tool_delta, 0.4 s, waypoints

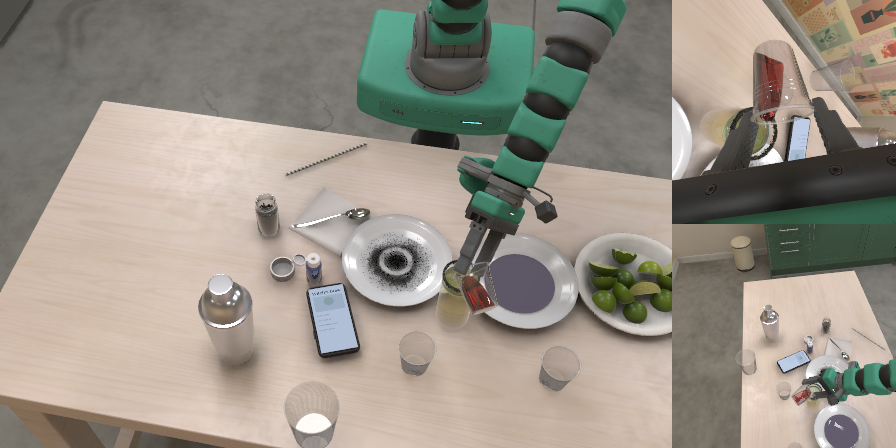R 217 1021 665, -40 65 -65, -55 -73 -40, 57. Camera 2153, 0 80 59, 100 0 0

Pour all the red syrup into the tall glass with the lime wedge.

R494499498485504520498
